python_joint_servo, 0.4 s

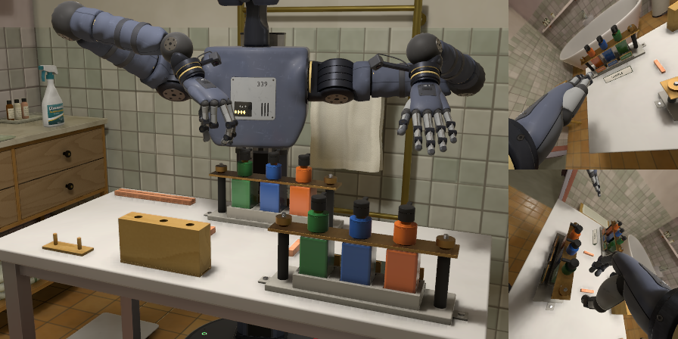R joints 128 41 -114 125 96 -42 30, 427 -39 1046, 3 2 -100, 57 82 4, 49, tips 15 15 124, 24 79 126, 6 79 125, -10 40 66, -21 39 60. L joints 121 86 -104 119 80 -73 34, 472 389 1042, 0 0 -100, -100 0 0, 30, tips 55 -103 75, 27 -143 97, 5 -153 102, -18 -145 97, -40 -123 85. Torso joints 643. Base. Camera 1655 211 1277, -96 -13 -24, -13 99 0
right.servo_j([2.241, 0.716, -1.986, 2.185, 1.671, -0.725, 0.531])
right.gripper.move(0.049)
right.move_thumb(0.015, 0.015, 0.124)
right.move_index(0.024, 0.079, 0.126)
right.move_middle(0.006, 0.079, 0.125)
right.move_ring(-0.010, 0.040, 0.066)
right.move_little(-0.021, 0.039, 0.060)
left.servo_j([2.114, 1.508, -1.816, 2.074, 1.396, -1.272, 0.595])
left.gripper.move(0.030)
left.move_thumb(0.055, -0.103, 0.075)
left.move_index(0.027, -0.143, 0.097)
left.move_middle(0.005, -0.153, 0.102)
left.move_ring(-0.018, -0.145, 0.097)
left.move_little(-0.040, -0.123, 0.085)
torso.move(0.643)
base.move(0.000, 0.000, 0.000)

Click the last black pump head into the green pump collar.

right.servo_j([2.207, 0.981, -1.993, 2.111, 1.891, -0.849, 0.045])
right.gripper.move(0.050)
right.move_thumb(0.015, 0.014, 0.125)
right.move_middle(0.006, 0.080, 0.126)
right.move_little(-0.021, 0.039, 0.059)
left.servo_j([2.113, 1.507, -1.816, 2.075, 1.394, -1.272, 0.597])
left.move_thumb(0.056, -0.104, 0.074)
left.move_ring(-0.018, -0.145, 0.098)
